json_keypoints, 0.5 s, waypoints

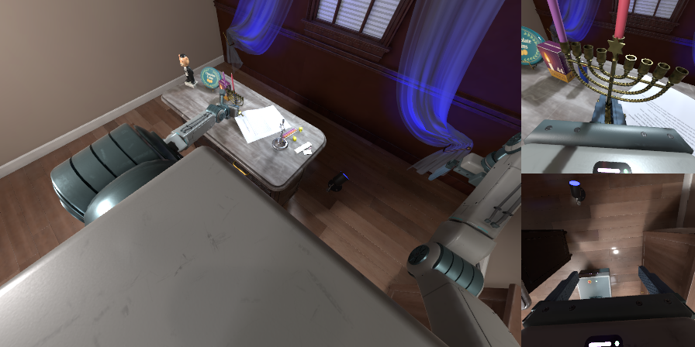R 724 -238 1085, 0 0 -100, 0 -100 0, 110. L 619 716 943, 83 29 -47, 33 -94 0, 9. Camera 104 49 1612, 37 35 -86, 68 -73 0
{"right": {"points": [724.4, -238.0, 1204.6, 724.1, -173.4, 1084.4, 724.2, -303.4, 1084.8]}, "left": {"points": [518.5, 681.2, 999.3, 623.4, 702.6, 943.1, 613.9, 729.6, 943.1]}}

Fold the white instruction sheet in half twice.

{"right": {"points": [724.7, -238.8, 1204.3, 724.5, -174.0, 1084.2, 724.7, -304.0, 1084.4]}, "left": {"points": [450.9, 717.8, 997.0, 554.9, 741.4, 941.0, 548.4, 760.9, 940.9]}}
